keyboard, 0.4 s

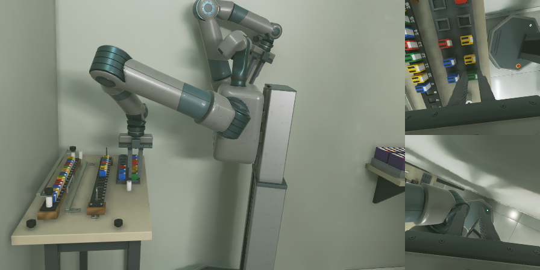R 238 129 1644, -32 94 8, 86 26 43, 30. L -232 511 1253, 0 100 0, 98 0 20, 24. Base. Camera 545, 2 25 97, 100 -9 0

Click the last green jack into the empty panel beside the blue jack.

L> a3 r45 s1 i1 x24
